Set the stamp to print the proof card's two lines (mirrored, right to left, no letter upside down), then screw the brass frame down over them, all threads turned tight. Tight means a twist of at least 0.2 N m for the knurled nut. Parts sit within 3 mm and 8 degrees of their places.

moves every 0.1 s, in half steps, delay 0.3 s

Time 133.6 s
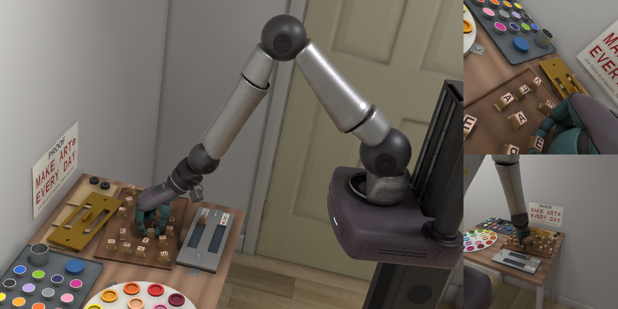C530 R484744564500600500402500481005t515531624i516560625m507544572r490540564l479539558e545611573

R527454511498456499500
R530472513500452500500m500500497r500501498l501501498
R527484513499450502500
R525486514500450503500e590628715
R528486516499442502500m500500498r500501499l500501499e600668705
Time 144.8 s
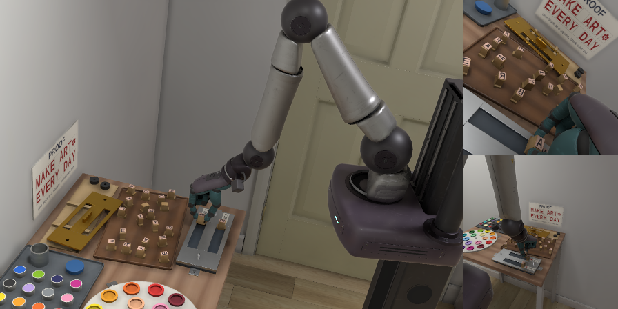C530 R515739579500600500402500519005t515533624i515560626m507545564r490542558l478541552e554600575

hold
R503502502502500501500
R504506505
R504510505
R502510504
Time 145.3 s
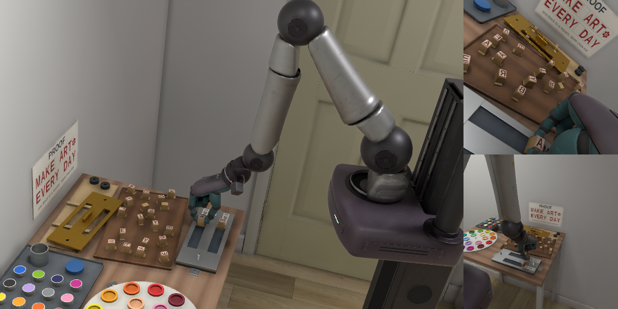C530 R515740579500600500402500520005t515533624i515560626m507545564r490542558l478541552e553601574

R503510502
R503508502
R503506502
R502504501
R502502501
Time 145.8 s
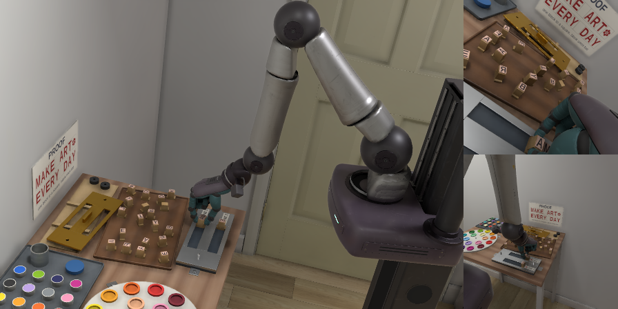C530 R516742580499600501402499520005t515533624i515560626m507545564r490542558l478541552e551603575

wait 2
R502500501t501504499i501496499
R502498501t499500500i500500501
Rt500498500i500502500
R502496501t500496500i499504499
R503486500t500496500
R502476501t500498500i499504500m500500501r500500501l500500501
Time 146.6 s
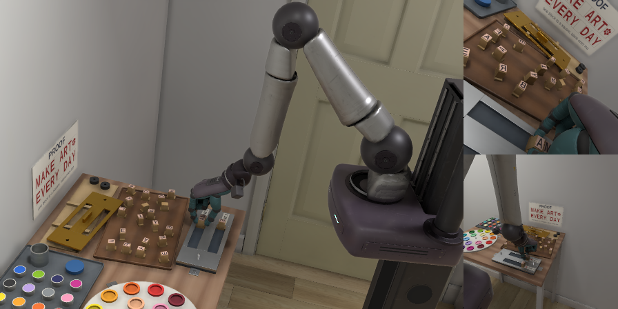C530 R516743580499600501402499520006t515532624i516561626m507545564r490542558l478541552e550604575

R494462511i500502500m500501503r500500502l501498503
R483456525500498500500m500501504
R463462552500492500500m500499506r501497504l501498503
R442474579500488500500m500499504r500498504l500499503
R423488607498484499500l500500502
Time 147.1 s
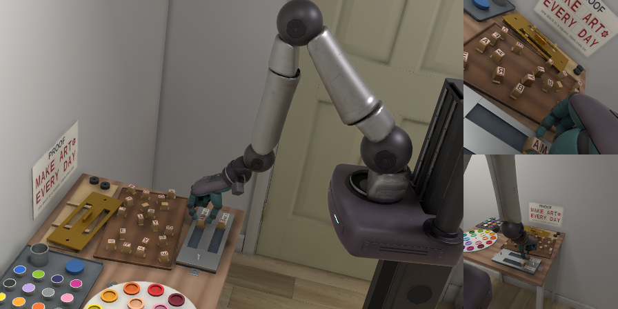C530 R516740580499600501402499520012t515528624i515566625m507545566r490542559l478540554e553601575

R415498621498482499500m499500502r500500502l500500502
R421506616500484500500r500500502
R436512600500486500500m500500502
R457514566m500500502r500501501l500501501
R476512537r500501501
